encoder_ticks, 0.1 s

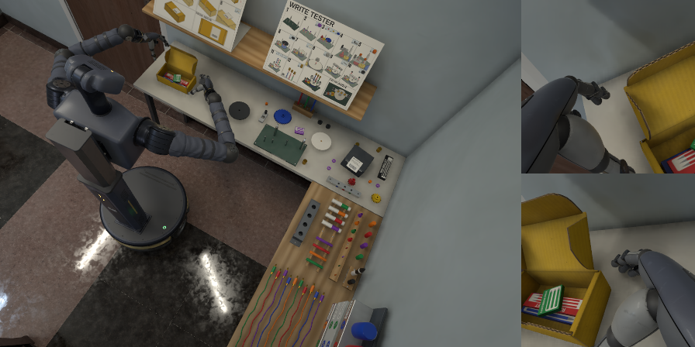R joints 38 47 -53 101 66 -28 59, 573 -94 846, 1 83 -56, 100 -2 -2, 96, tips 15 -19 119, 21 113 120, 4 113 121, -13 114 117, -28 111 97. L joints 60 42 -55 96 56 -61 47, 636 144 911, 3 -35 -94, -99 9 -7, 96, tips 15 8 124, 23 -102 125, 6 -102 125, -10 -40 66, -22 -39 60. Torso joints 628. Base. Camera -444 -734 2324, 42 7 -90, 40 -91 12
2484,2588,1443,3197,2800,1727,2720,96,15,-19,119,21,113,120,4,113,121,-13,114,117,-28,111,97,2731,2523,1418,3135,2682,1349,2584,96,15,8,124,23,-102,125,6,-102,125,-10,-40,66,-22,-39,60,628,0,0,2048

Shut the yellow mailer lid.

2480,2580,1444,3193,2799,1734,2722,96,15,-16,120,21,110,121,4,112,121,-13,112,119,-28,109,98,2731,2523,1418,3135,2682,1349,2584,95,15,9,124,23,-102,126,6,-102,126,-10,-40,66,-21,-39,60,628,0,0,2048
